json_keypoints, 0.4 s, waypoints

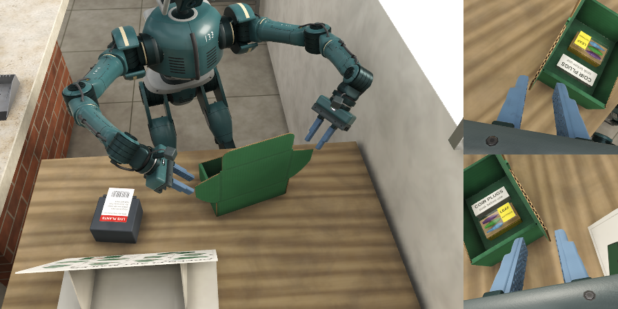R 636 -191 201, 23 64 -73, 94 -35 -1, 33. L 640 187 217, 20 -60 -77, -94 -33 1, 29. Base. Camera 1232 -334 1061, -58 26 -77, 38 92 2
{"right": {"points": [608.5, -268.7, 288.6, 611.2, -182.2, 201.4, 660.6, -200.5, 200.7]}, "left": {"points": [615.4, 259.6, 309.1, 616.3, 178.9, 216.9, 662.7, 195.2, 216.2]}, "base": [0.0, 0.0, 0.000]}

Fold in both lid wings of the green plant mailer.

{"right": {"points": [616.5, -246.5, 262.9, 634.6, -165.7, 175.5, 653.5, -172.7, 175.2]}, "left": {"points": [621.9, 237.4, 281.6, 637.0, 161.6, 189.3, 655.8, 168.4, 189.0]}, "base": [0.5, -0.2, 0.000]}
